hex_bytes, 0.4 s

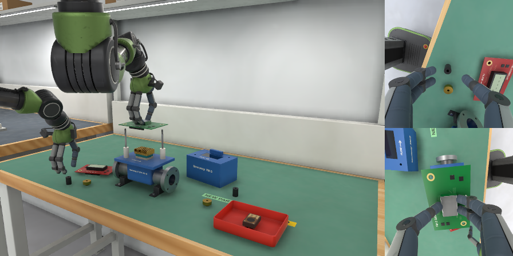R -160 170 945, 0 100 0, -53 0 -85, 25, tips 0 -20 145, 12 22 146, -12 22 146. L -430 339 958, 0 100 0, 22 0 98, 48, tips 0 33 145, 12 -32 146, -12 -32 146. Base. Camera 404, 0 21 98, 100 0 0

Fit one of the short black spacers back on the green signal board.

8007FD8517F57E67FFEBB8007DE81C80081880B80081980B7FC7FC853800800800B068007BC80080084180080083D800800800800
